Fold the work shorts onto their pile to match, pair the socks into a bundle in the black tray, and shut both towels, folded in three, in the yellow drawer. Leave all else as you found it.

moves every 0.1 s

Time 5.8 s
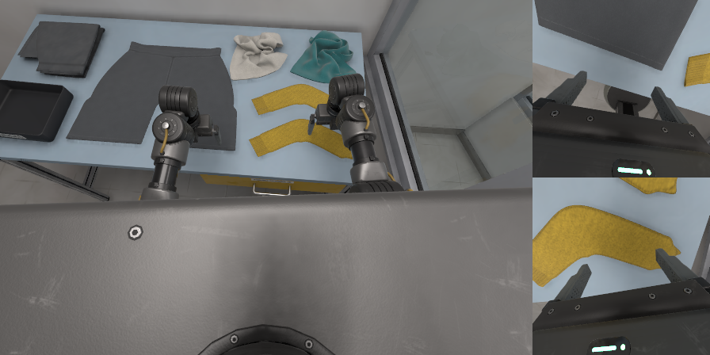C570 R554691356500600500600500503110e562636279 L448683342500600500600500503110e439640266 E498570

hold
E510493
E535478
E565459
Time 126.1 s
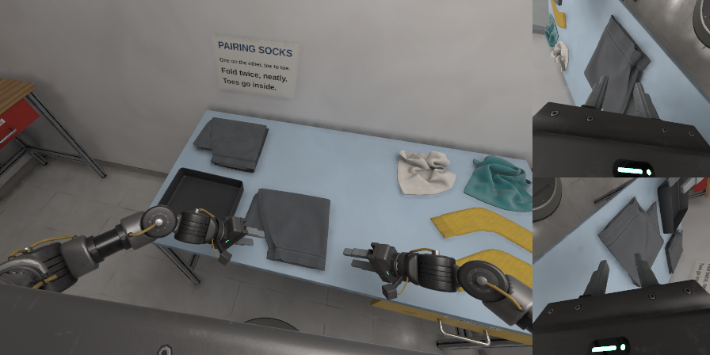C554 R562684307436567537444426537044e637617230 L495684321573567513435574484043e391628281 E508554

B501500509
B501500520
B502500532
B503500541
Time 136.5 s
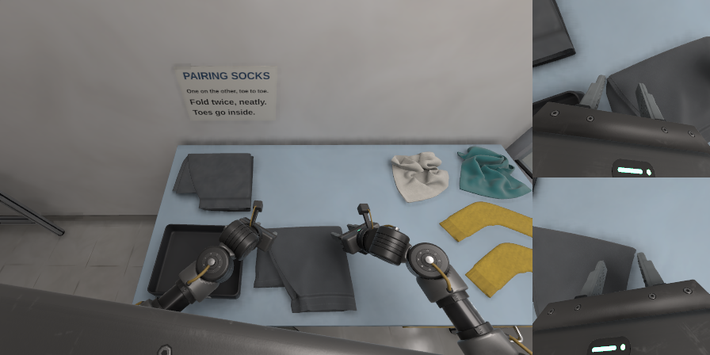C554 R562692331478582552591498542053e607640235 L502692332530583548585500448052e429649251 E508554

R500504506493510502500 L502504503493485499500
R500504506493510503500 L501504503493485498500
R500504507493509503500 L501504503493485498500
R500504507493509503500 L501504503494485498500
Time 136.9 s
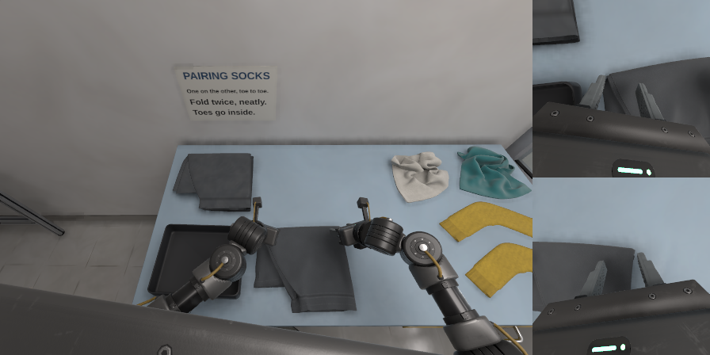C554 R562694334481586547595505529053e602641240 L503694334522587545594493467052e435649254 E508554

R500504506493509502500 L502503503494486499500
R500504506493510502500 L502504503493486499500
R500504506493509502500 L502503504493486498500
R500504506493509503500 L502504502493486498500
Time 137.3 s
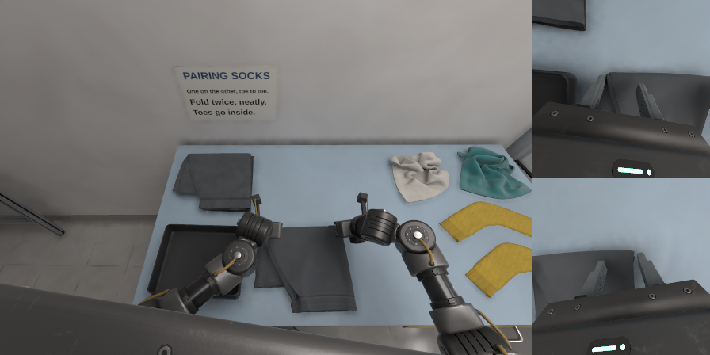C554 R563695336484590540598510516053e597642246 L503695335516590540599488487052e441648257 E508554

R500503506493509502500 L502504502494487499500
L501502502496491500500
R500500502498502500500 L500501501
hold
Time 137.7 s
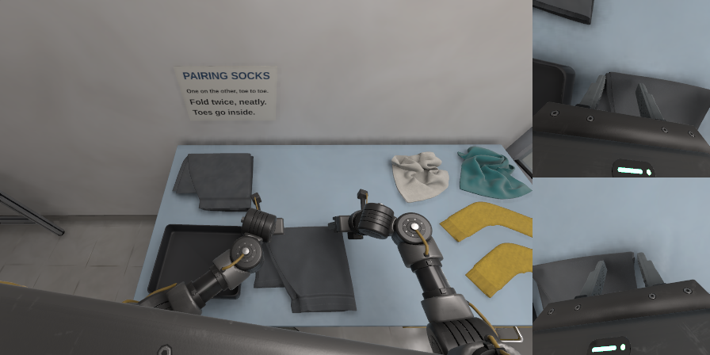C554 R562696337485592537599513509053e593642250 L504696335512592537599487499052e444648260 E508554

hold
hold
hold
hold
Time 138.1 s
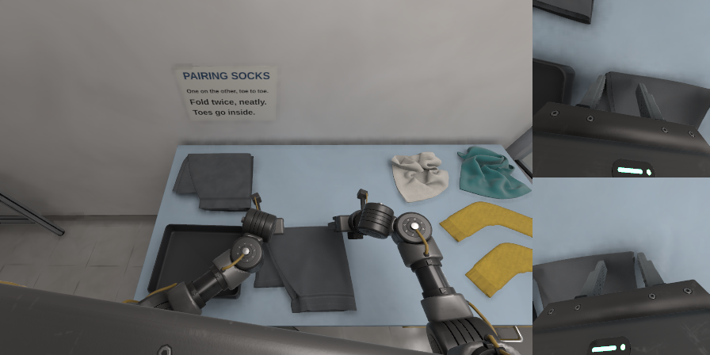C554 R562696337485592536599513509053e593642250 L504696335512592538599488498052e444648261 E508554

R501501500
hold
hold
hold
R500503500 L499504500
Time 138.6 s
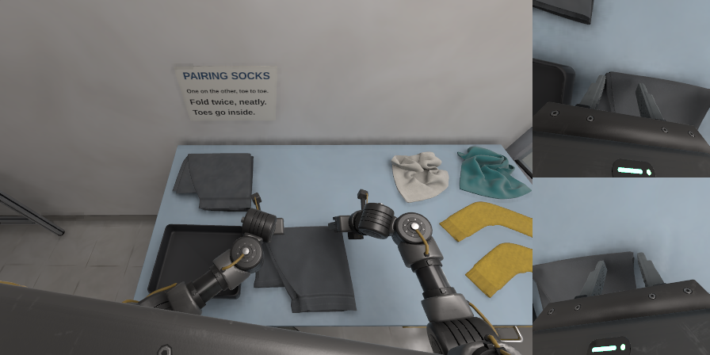C554 R563696337485592536599513509053e593642250 L504696335512592538599488498052e444648261 E508554

R500507501 L499507500
R500509501 L499510500
R500510502 L499510500
R499511502 L499511501500500499500
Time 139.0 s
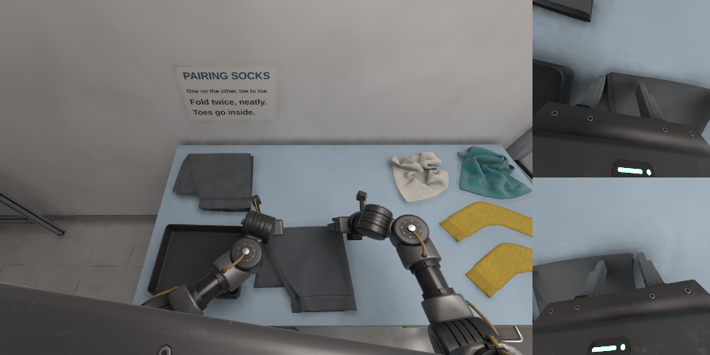C554 R563699338485592536599513509053e594642250 L504699335512592538599488498052e446648259 E508554

R499511502 L498512501
R499511501 L498512501
R500510501 L499511501
R500510501 L499510500
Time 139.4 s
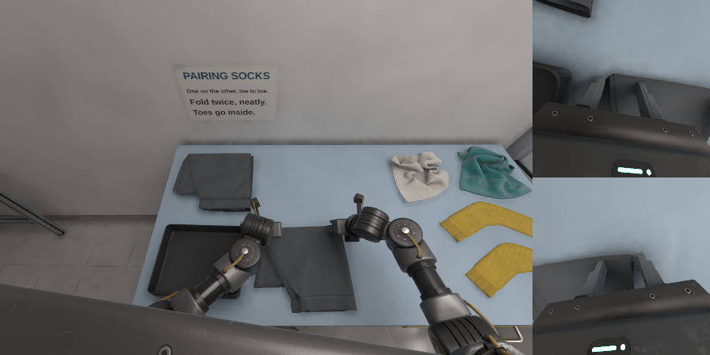C554 R562704339485592536599513509053e594642250 L503704336513592537599487498052e448648256 E508554

R500508501 L499508500
R499505501 L499505500
hold
R500500500
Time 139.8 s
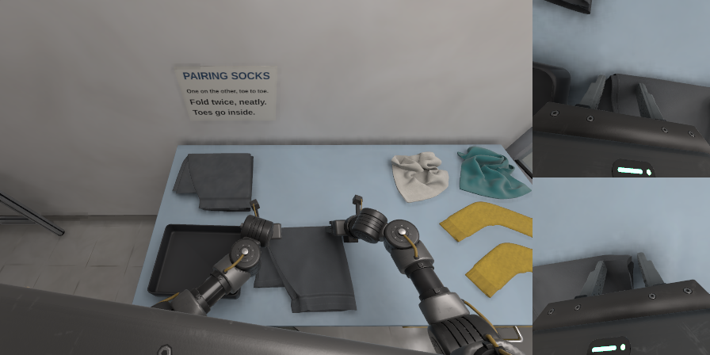C554 R562706339485592536599513509053e594642250 L503707336513592538599487498052e448648256 E508554

hold
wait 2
L500501501
R500501500
R500502501 L500501501
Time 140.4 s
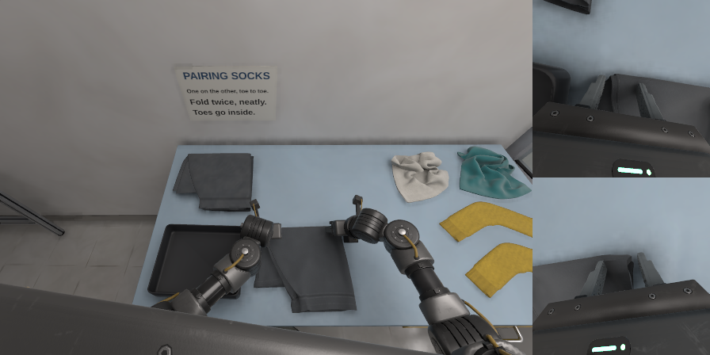C554 R562707339485592536599513509053e594642250 L503707336513592538599487498052e448648256 E508554

L500502500
hold
R499501500 L500502500
hold
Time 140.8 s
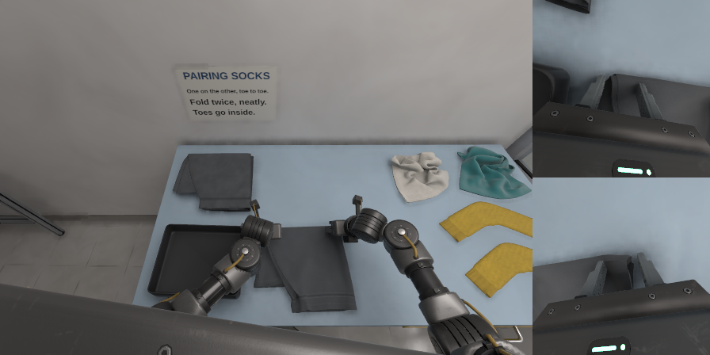C554 R562707339485592536599513509053e594642251 L503707336513592538599487498052e449648256 E508554

hold
hold
R500501501 L500501501
L500502501
R500502501
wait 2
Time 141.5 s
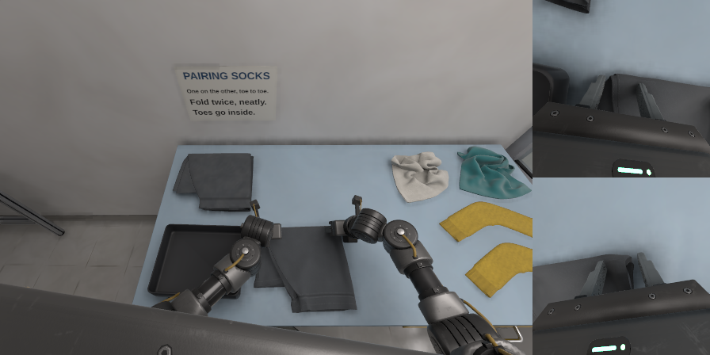C554 R562707339485592536599513509053e594642251 L503707337513592538599486498052e449648256 E508554

R500501501 L500502501
R500502501
hold
L499502501
R500502501
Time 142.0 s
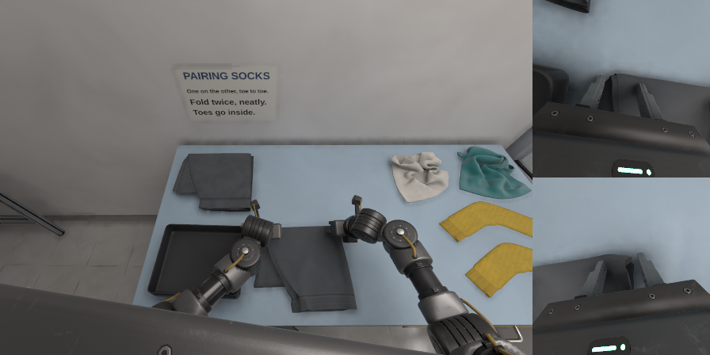C554 R562708340485592536599513509053e594642251 L503708337513592538599486498053e449648256 E508554

R499502501500500500492 L500502501500500500492
R498501501 L502502501
R497501500500501500490 L503502501500500501490
R497501500 L503501501500500501492
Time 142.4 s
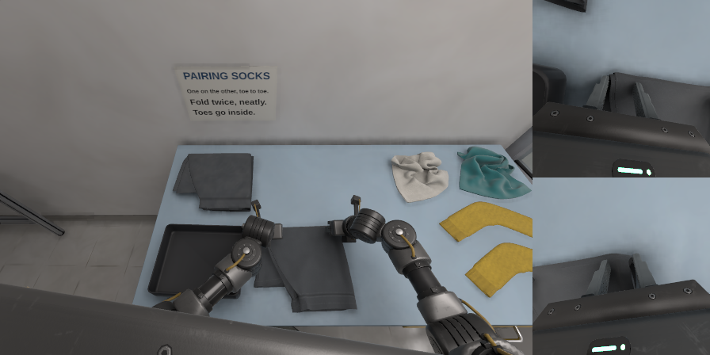C554 R561708340484592537599514509039e593642251 L504708337514592538599486498041e450648256 E508554

R497502500500500500490 L503502501500500501490
R496502500500500500490 L504502501
R497502500500500499492 L503502501500500500490
R497502500 L504502501
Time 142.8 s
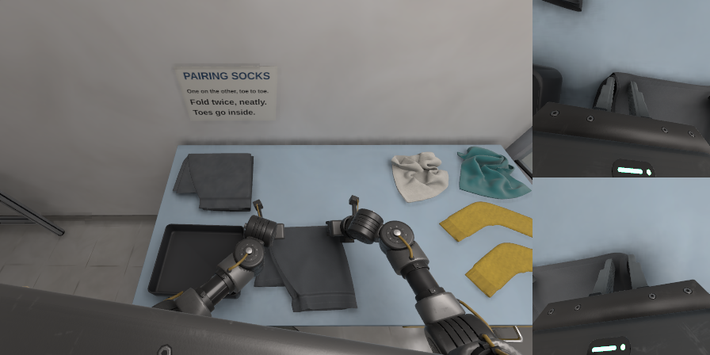C554 R559707340484591537599513509024e593642251 L505708337514591538599486498023e451648257 E508554

R497503500500500499490 L504502501500500501492
R496502500499500500490 L504502501
R497502500499500500491 L503502501499500501491
R496502501 L504502501499500500500
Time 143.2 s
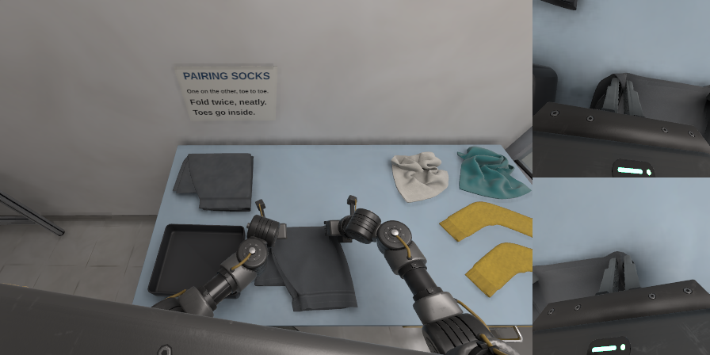C554 R558707340484592537599514509011e592642251 L507707337513592538599487498010e451647258 E508554

R498503501500500499494 L502503502500500500495
R499503501500500500495 L502502501500500500495
R501503500
L500503501
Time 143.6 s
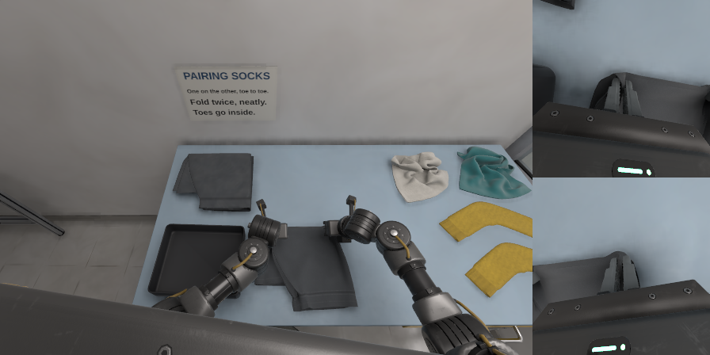C554 R557707339484591537599514509008e592642251 L508707337513592538599487498007e452647258 E508554

hold
L500503501
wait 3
Re508496505
Re514493509
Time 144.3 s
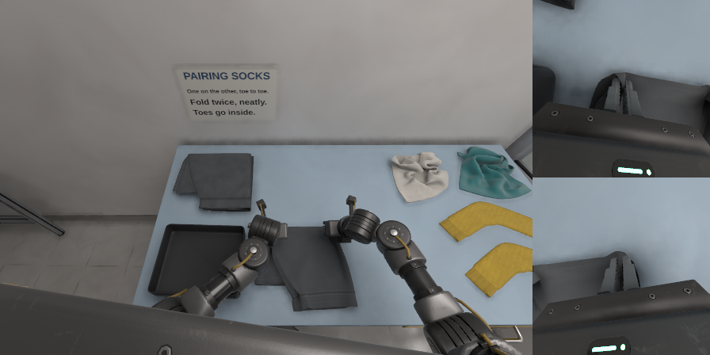C554 R557707340484591537599514509008e593642251 L508707337513592538599487498007e452647258 E508554

R501502501e515493508 L500501501
R501499501501499500500 L500497501502499500500
R500495501503498500500 L500493501504498499500
R500491500505498501500 L500489501506499499500
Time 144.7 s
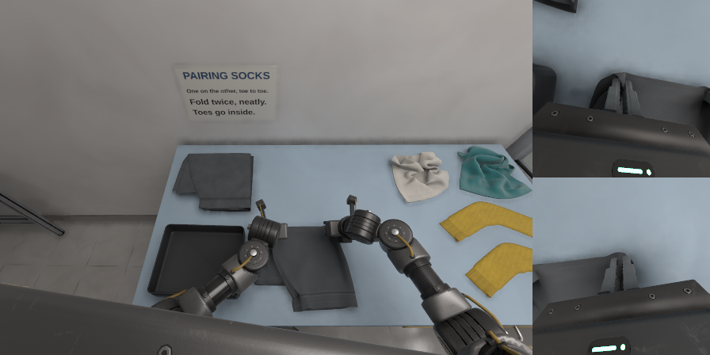C554 R557705339483590539598514511008e597640252 L508705337513590541599486499007e451647257 E508554

R500488500506499502500 L500487501506500498500
R501486500506499502500 L500485501507501498500
R500484500506498503500 L500484500507501498500
R500482501507498503500 L499483500508502498500
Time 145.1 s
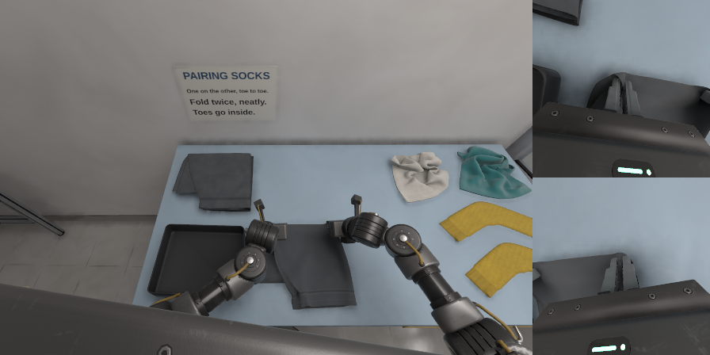C554 R557699339479586546598516514007e600640248 L508699337516586549599483496006e447648256 E508554

R500482500508498503500 L500482500508502498500
R500480500509498504500 L499480500508502497500
R500477501509498505500 L500477501509502497500
R500475502509498505500 L500476502510503497500
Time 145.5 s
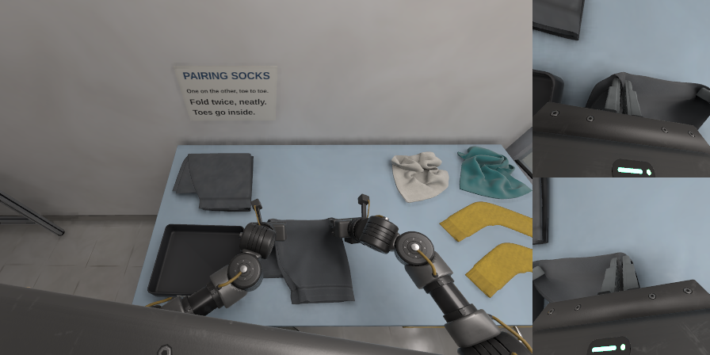C554 R557691340473579556596520519007e604640242 L508691337521578558598480491006e441649255 E508554

R500474503510497505500 L500474504511504496500
R500472503511496505500 L499472505511505495500
R500471504511497505500 L499471506511506496500
R500468504512497505500 L500469507512507496500
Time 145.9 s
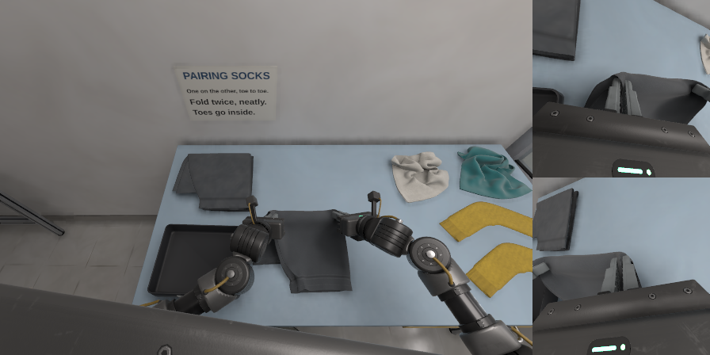C554 R557679341466568565594523526007e609638238 L508679339530567567595477480006e435649253 E508554

R499468505513497505500 L500467508513507496500e478498504
R500465506514497505500 L499466509514507496500e478497506
R500465505514497504500 L500465510514507496500e479497507
R500466505514498503500 L500466510515507497500e481497508
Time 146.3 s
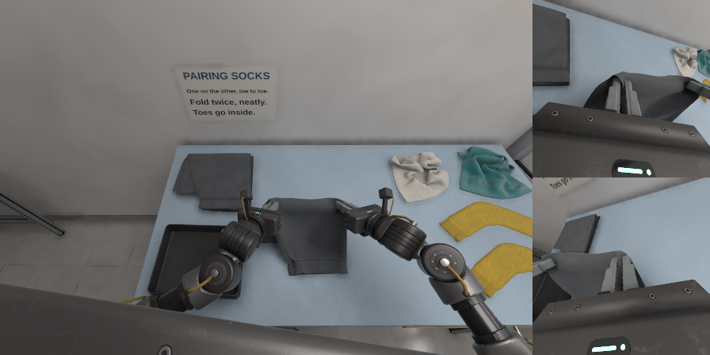C554 R557667343460554574591523533007e611637233 L508667342539554574592477468006e427648255 E508554

R500467505515500502500 L499466511515507497500
R499469505516500502500 L499468511516507498500
R498469504516501501500 L499469512515508498500
R498469504515502501500 L499470512515509498500
